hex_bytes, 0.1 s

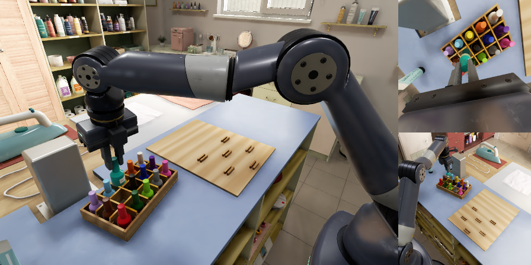R -193 326 410, -10 99 9, 69 0 73, 15. Base. Camera 492, 1 51 86, 100 -2 0

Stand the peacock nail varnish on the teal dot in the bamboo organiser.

7EC80387A800800800FFF800800800
